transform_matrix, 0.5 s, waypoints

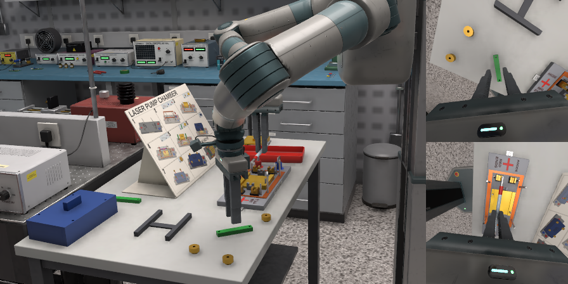R 357 -20 125, -1 -1 -100, 98 -21 0, 8. L 405 300 52, 0 0 -100, 41 -91 0, 34. Base. Camera 223 1533 633, 17 -94 -29, -99 -16 -5
right matrix: 0.207 0.978 -0.006 0.357 0.978 -0.207 -0.010 -0.020 -0.011 -0.004 -1.000 0.125; gripper: 0.008
left matrix: 0.911 0.413 -0.001 0.405 0.413 -0.911 -0.002 0.300 -0.001 0.001 -1.000 0.052; gripper: 0.034
base: 0.000 0.000 0.000

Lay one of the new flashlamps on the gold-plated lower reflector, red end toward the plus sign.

right matrix: 0.206 0.979 -0.005 0.351 0.979 -0.206 -0.002 -0.003 -0.003 -0.005 -1.000 0.064; gripper: 0.006
left matrix: 0.911 0.413 -0.001 0.405 0.413 -0.911 -0.002 0.300 -0.001 0.002 -1.000 0.052
